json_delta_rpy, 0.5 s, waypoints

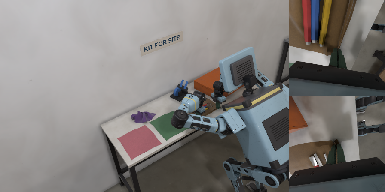R 398 41 13, 0 0 -100, -100 0 0, 5. L 397 250 13, 1 0 -100, -100 -1 -1, 2. Base. Camera -657 1163 1213, 75 -34 -56, -49 -86 -13

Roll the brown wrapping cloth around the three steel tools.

{"right": {"position": {"x": 11.9, "y": -0.8, "z": 26.4}, "rotation": {"roll": 0.1, "pitch": 5.5, "yaw": 0.4}, "grip": 0.06}, "left": {"position": {"x": 12.0, "y": 0.4, "z": 25.8}, "rotation": {"roll": 0.4, "pitch": 5.2, "yaw": -0.2}, "grip": 0.00}, "base": {"forward": 0.1, "left": 0.0, "turn_left": 0.0}}
